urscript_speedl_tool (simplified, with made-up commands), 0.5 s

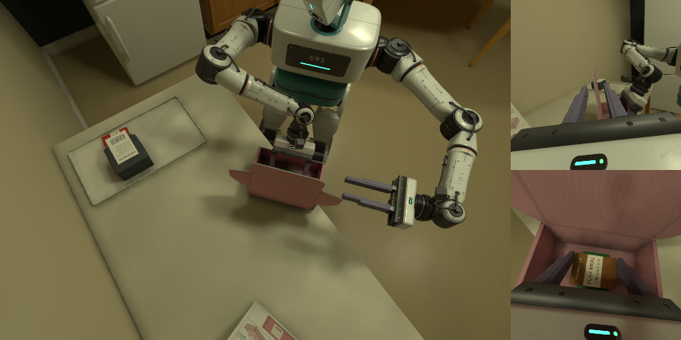R 113 984 356, -17 78 -60, -96 0 27, 99. L 258 754 261, -96 0 27, 27 0 96, 37. Base. Camera 1808, 1 92 38, 100 -1 0

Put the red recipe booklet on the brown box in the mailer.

right: speedl(in_tool([0.001, 0.000, 0.001, 0.00, 0.00, 0.00]), a=5)
right: rq_move(32)
left: speedl(in_tool([0.000, 0.000, 0.000, 0.00, 0.00, 0.00]), a=5)
left: rq_move(181)
set_base([0.000, 0.000, 0.000])
